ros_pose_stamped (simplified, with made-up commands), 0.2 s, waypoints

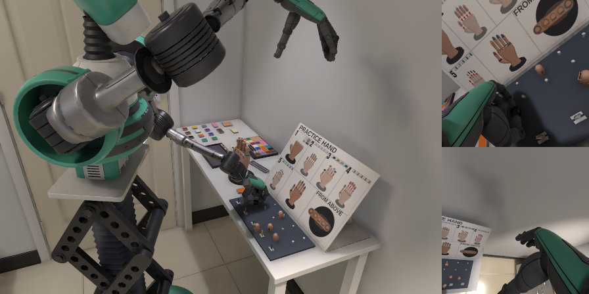R 491 14 630, 0 0 -100, 100 0 0, 96, tips 15 -12 123, 21 106 124, 4 106 125, -13 107 122, -28 104 102. L 424 225 22, 0 0 -100, -91 -42 0, 8, tips 18 -31 106, 18 -64 108, 7 -45 63, -10 -41 57, -21 -40 52. Base. Camera 336 -772 792, -4 88 -47, 100 5 1
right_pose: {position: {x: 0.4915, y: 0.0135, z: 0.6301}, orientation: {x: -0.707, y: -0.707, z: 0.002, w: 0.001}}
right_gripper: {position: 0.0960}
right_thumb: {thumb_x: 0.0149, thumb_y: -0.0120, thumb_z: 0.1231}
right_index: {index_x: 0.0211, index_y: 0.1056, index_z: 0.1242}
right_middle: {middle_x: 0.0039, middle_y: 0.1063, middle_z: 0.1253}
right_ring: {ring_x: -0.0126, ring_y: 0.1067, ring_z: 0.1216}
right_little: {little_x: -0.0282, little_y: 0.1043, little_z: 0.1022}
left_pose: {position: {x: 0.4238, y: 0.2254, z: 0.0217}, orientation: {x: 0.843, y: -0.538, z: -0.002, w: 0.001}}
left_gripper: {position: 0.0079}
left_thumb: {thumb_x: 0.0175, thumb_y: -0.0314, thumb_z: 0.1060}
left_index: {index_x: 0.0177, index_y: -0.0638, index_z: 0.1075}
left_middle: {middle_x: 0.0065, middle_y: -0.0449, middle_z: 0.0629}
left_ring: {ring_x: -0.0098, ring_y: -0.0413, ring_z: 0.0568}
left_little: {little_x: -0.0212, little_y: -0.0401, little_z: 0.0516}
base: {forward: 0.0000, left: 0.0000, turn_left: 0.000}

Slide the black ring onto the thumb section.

right_pose: {position: {x: 0.4912, y: 0.0135, z: 0.6302}, orientation: {x: -0.707, y: -0.707, z: 0.002, w: 0.001}}
left_pose: {position: {x: 0.4225, y: 0.2282, z: 0.0596}, orientation: {x: 0.843, y: -0.539, z: -0.002, w: 0.001}}
left_gripper: {position: 0.0000}
left_thumb: {thumb_x: 0.0179, thumb_y: -0.0345, thumb_z: 0.1044}
left_index: {index_x: 0.0183, index_y: -0.0599, index_z: 0.1060}
left_middle: {middle_x: 0.0065, middle_y: -0.0445, middle_z: 0.0631}
left_ring: {ring_x: -0.0101, ring_y: -0.0429, ring_z: 0.0560}
left_little: {little_x: -0.0212, little_y: -0.0411, little_z: 0.0507}
